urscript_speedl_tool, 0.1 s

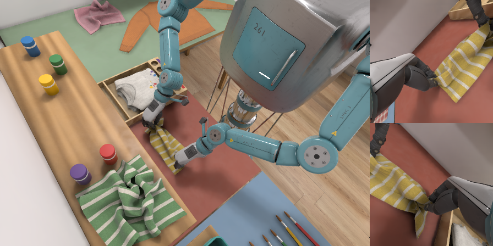R -39 830 478, 4 100 -4, -75 0 -67, 0, tips 13 36 125, 21 49 125, 3 48 125. L 82 831 323, -3 100 4, 87 0 50, 0, tips 14 -40 124, 22 -50 125, 5 -50 124. Base. Camera 866, 10 85 52, 99 -11 0

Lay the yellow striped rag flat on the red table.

speedl(in_tool([0.000, 0.000, 0.000, 0.12, 0.00, 0.01]), a=5) # right
rq_move(255) # right
set_thumb([0.000, 0.000, 0.000]) # right
set_index([0.000, 0.000, 0.000]) # right
set_middle([0.000, 0.000, 0.000]) # right
speedl(in_tool([0.001, 0.005, -0.008, -0.12, 0.04, -0.01]), a=5) # left
rq_move(255) # left
set_thumb([0.000, 0.000, 0.000]) # left
set_index([0.000, 0.000, 0.000]) # left
set_middle([0.000, 0.000, 0.000]) # left
set_base([0.000, 0.000, 0.00])
